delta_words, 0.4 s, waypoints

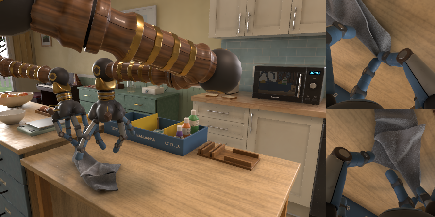R -200 335 822, 0 100 0, -86 0 51, 40, tips 0 -30 179, 138 0 162, 0 29 179, -139 0 161. L -367 362 939, 24 95 -19, -82 10 -57, 1, tips 0 5 176, 75 0 179, -1 -15 178, -139 0 161. Base. Camera 437, 0 23 97, 100 0 0

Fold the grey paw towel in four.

R right 9 down 13 away 23 cw 7t500500500i501500500m500500500r500500500 L left 6 away 6 cw 1 close 1t500490493i500500500m501513493r500500500 B500500500
